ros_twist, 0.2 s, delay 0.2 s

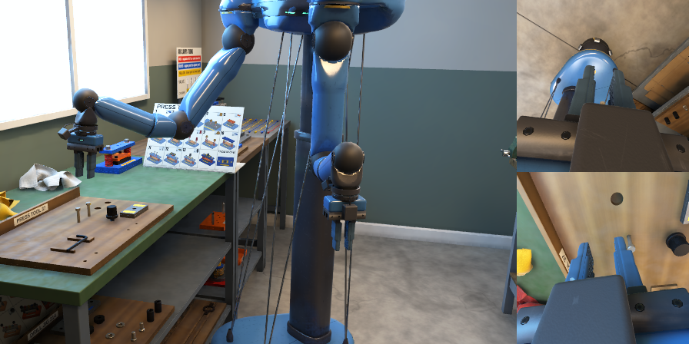R 627 -278 986, 7 -2 -100, -59 80 -6, 28. L 269 450 899, 0 1 -100, 87 -50 0, 21. Base. Camera 1192 1191 1376, -63 -73 -24, -76 65 2

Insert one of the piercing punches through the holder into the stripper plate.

right_twist: {linear: {x: 0.111, y: 0.167, z: -0.072}, angular: {x: 0.01, y: 0.11, z: 0.00}}
right_gripper: {position: 0.028}
left_twist: {linear: {x: 0.000, y: 0.000, z: 0.000}, angular: {x: 0.00, y: 0.00, z: 0.00}}
left_gripper: {position: 0.021}
cmd_vel: {linear: {x: 0.000, y: 0.000}, angular: {z: 0.00}}
